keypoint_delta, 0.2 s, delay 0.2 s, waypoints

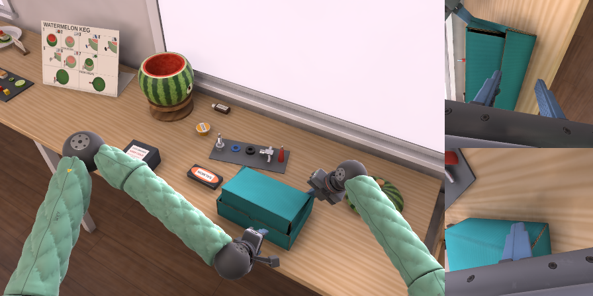R 240 1037 762, -45 85 29, 71 53 -45, 0. L 66 999 570, 40 67 63, -35 74 -57, 54. Base. Camera 1095, -3 72 69, 100 5 0

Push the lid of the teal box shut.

R476429498523517485525513484 L425496539506486511493514489 B499500500
